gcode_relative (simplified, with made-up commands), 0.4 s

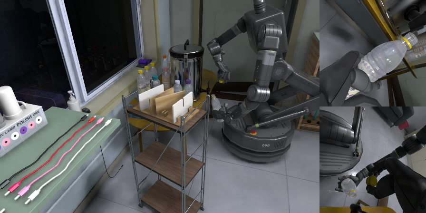R 308 49 599, 19 7 -98, -80 59 -12, 23, tips 14 28 124, 23 66 125, 6 67 125, -10 43 56, -22 42 51. L 316 19 358, -15 -99 -7, -94 12 32, 25, tips 18 -20 125, 23 -73 127, 6 -48 117, -12 -53 118, -28 -90 109. Base. Camera 531 1556 1278, 13 -85 -51, -99 -12 -6

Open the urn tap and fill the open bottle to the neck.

T1 G91 G1 X18.8 Y-8.7 Z6.1 A3.3 B-4.0 C-15.5 S8.6
T2 G91 G1 X3.0 Y-1.0 Z-2.8 A0.1 B1.0 C0.0 S10.6
